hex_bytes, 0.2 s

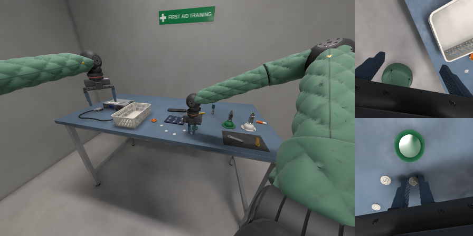R 93 429 636, 0 100 0, 94 0 -33, 19. L -416 223 634, 0 100 0, 81 0 58, 110. Camera 441, 0 46 89, 100 0 0

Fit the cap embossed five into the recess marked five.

8297C873480580F7FFDC7800800800800800800000
